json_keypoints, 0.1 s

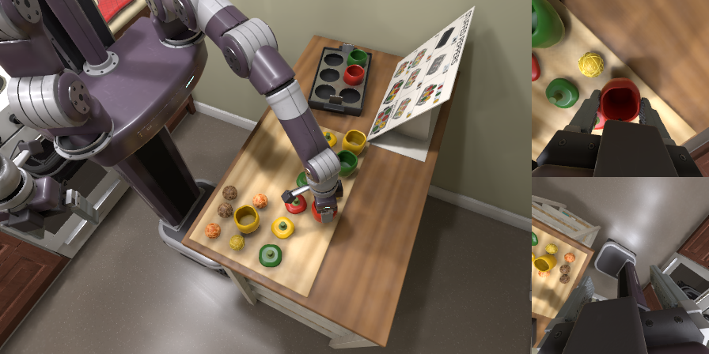R 158 -362 315, 0 -1 -100, -74 -67 0, 94. L 574 -4 75, 11 8 -99, 54 -84 -1, 65. Base. Camera 628 -365 846, -27 42 -86, 89 45 -6
{"right": {"points": [157.6, -361.3, 435.3, 200.5, -323.8, 315.3, 115.8, -400.1, 315.3]}, "left": {"points": [560.9, -13.0, 194.2, 597.0, -39.5, 75.1, 551.7, 31.9, 75.5]}, "base": [0.0, 0.0, 0.000]}

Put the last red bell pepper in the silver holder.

{"right": {"points": [157.7, -361.4, 435.5, 200.6, -323.9, 315.5, 116.0, -400.3, 315.5]}, "left": {"points": [557.6, 0.4, 230.5, 592.6, -24.6, 111.3, 549.1, 44.0, 111.8]}, "base": [0.1, 0.0, 0.000]}
